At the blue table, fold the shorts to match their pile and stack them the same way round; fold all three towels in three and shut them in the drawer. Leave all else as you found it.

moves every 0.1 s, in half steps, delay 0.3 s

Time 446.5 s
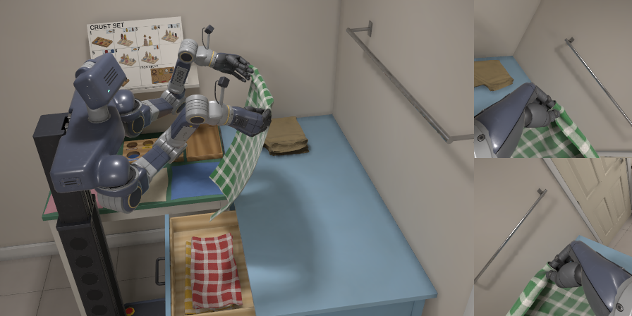C535 R511688582554527580575528440000t516542625i522549625m505546625r487547622l472549609e429725597 L500688660575528440446473420000t518453624i522444627m504458622r487453621l472451609e420734697

hold
hold
hold
hold
hold
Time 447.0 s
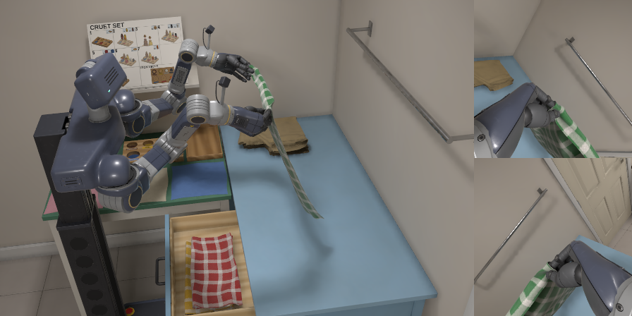C535 R512688583554528580575528440000t516542625i522549625m505546625r487547622l472549609e429725597 L500688660575528440446473420000t518453624i522444627m504458622r487453621l472451609e420734697

hold
hold
hold
hold
hold
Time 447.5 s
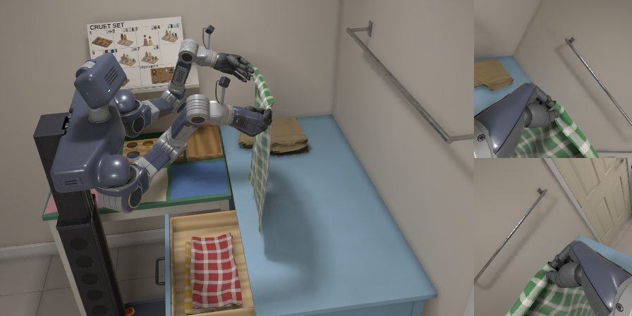C535 R512688583554528580575528440000t516542625i522549625m505546625r487547622l472549609e429725597 L500688660575528440446473420000t518453624i522444627m504458622r487453621l472451609e420734697

hold
hold
hold
hold
hold
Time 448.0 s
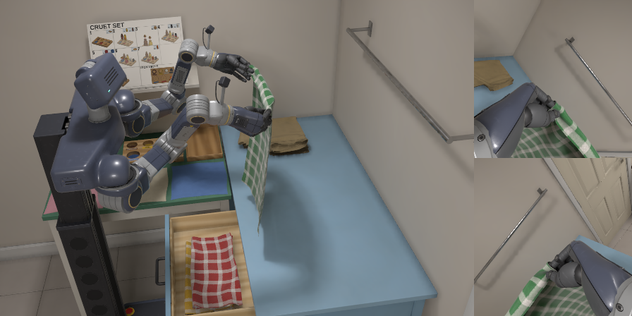C535 R512688583554528580575528440000t516542625i522549625m505546625r487547622l472549609e429725597 L500688660575528440446473420000t518453624i522444627m504458622r487453621l472451609e420734697

hold
hold
hold
hold
hold
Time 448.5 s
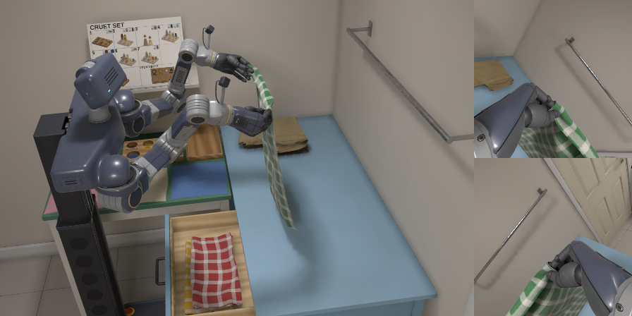C535 R512688583554528580575528440000t516542625i522549625m505546625r487547622l472549609e429725597 L500688660575528440446473420000t518453624i522444627m504458622r487453621l472451609e420734697

hold
hold
hold
hold
hold
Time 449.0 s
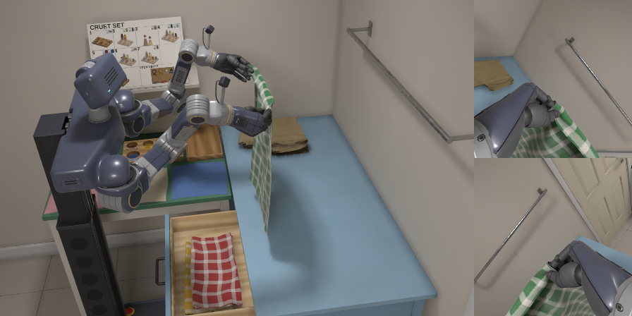C535 R512688583554528580575528440000t516542625i522549625m505546625r487547622l472549609e429725597 L500688660575528440446473420000t518453624i522444627m504458622r487453621l472451609e420734697

hold
hold
hold
hold
hold
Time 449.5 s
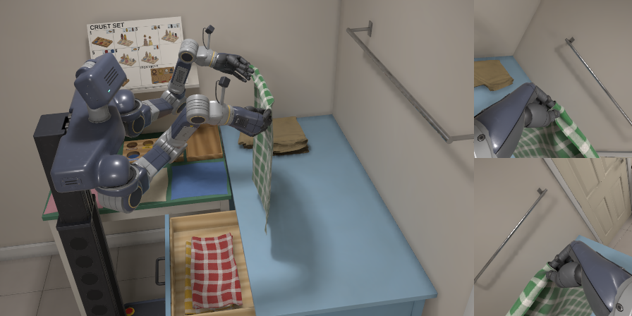C535 R512688583554528580575528440000t516542625i522549625m505546625r487547622l472549609e429725597 L500688660575528440446473420000t518453624i522444627m504458622r487453621l472451609e420734697

hold
hold
R511500494 L511498494
R530500490500500498500 L530500490500500498500
R547500487501500496500 L547500487
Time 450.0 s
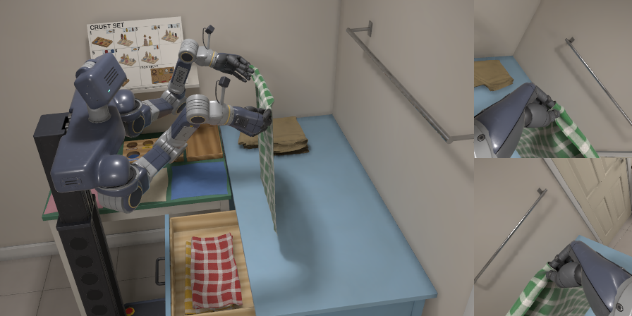C535 R512688583554528580575528440000t516542625i522549625m505546625r487547622l472549609e429725597 L500688660575528440446473420000t518453624i522444627m504458622r487453621l472451609e420734697

R557502483 L557500485501500496500
R562502481501500496500 L561500485
R559500483 L561502487501500496500e527494484
R557500485503502496500 L559500487e525492486
R557500485503502496500 L557500487501500496500
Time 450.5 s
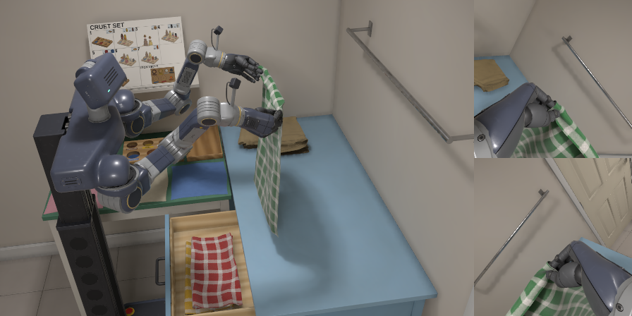C535 R523688580554527580575526440000t516542625i522549625m505546625r487547622l472549609e437724594 L512688658575526439445474421000t518453624i522444627m504458622r487453621l472451609e427734693

R559502483501500496500 L559500487501498494500
R560500481501500496500 L561500485
R562500481501502496500 L561500483501500496500
R559500483501502496500 L559500485e528488478
R559502485501502496500 L559500487501500496500e525484480
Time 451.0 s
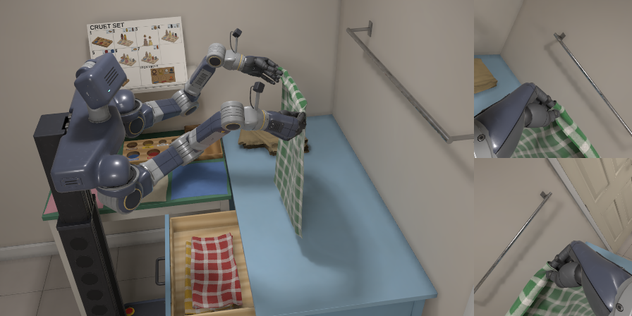C535 R539689577555525580576524440000t516542625i522549625m505546625r487547622l472549609e445723589 L528689655576524439444476421000t518453624i522444627m504458622r487453621l472451609e433732689

R559502485501502496500 L558498489
R559500483503500496500 L559500487501498496500
R560500481503500496500e531484468 L559500485501498494500
R560500481501502496500 L559500485
R559500483501502496500 L559500487501500496500
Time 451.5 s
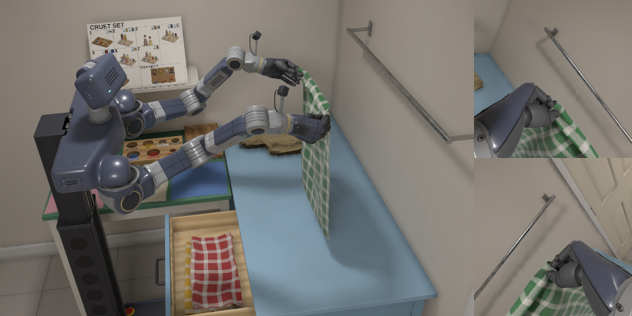C535 R557690574556523580577522440000t516542625i522549625m505546625r487547622l472549609e454721581 L546690651576522439443477421000t518453624i522444627m504458622r487453621l472451609e441729682

R559500483501502496500 L559500487
R559500483501502494500 L559500487501498496500
R559500483 L559498487501498496500
R557502483501500496500 L558498489501500496500
R557500483 L558498489501500496500
